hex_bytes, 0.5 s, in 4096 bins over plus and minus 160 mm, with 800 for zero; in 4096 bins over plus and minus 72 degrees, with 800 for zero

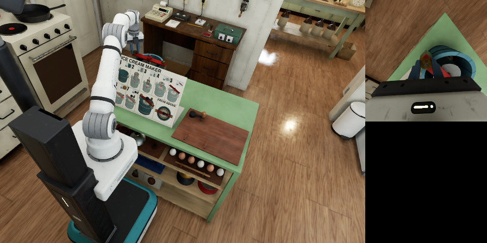R -228 766 1298, 0 100 0, 91 0 42, 28. Base. Camera 1751, 8 73 68, 99 -11 0

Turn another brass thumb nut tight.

7FF7FA803808809E64FFF800800800
